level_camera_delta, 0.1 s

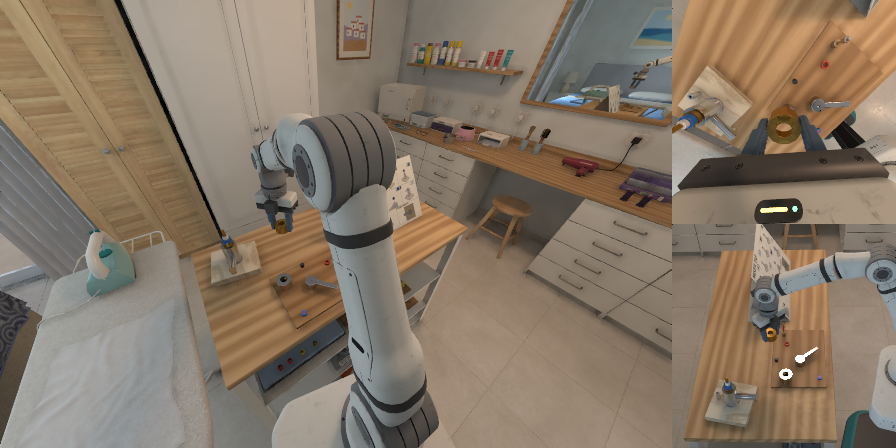R -171 455 542, 0 100 -1, 97 0 -25, 44. Base. Camera 683, 0 64 77, 100 0 0

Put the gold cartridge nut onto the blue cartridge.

R441491509500475501490 B500500500
